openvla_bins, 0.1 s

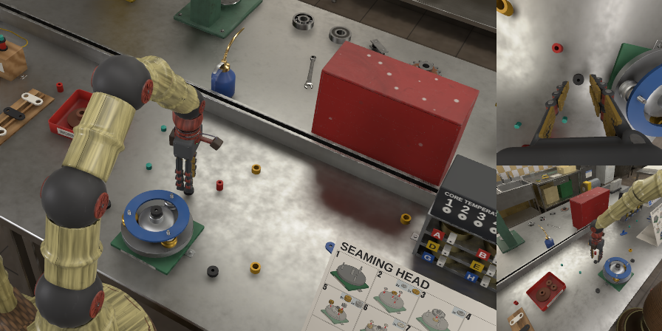R -165 35 1871, -6 68 73, -28 69 -67, 46. Base. Camera 1467, 5 -68 -73

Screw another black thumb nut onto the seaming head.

128 128 129 128 128 128 89 128 128 128
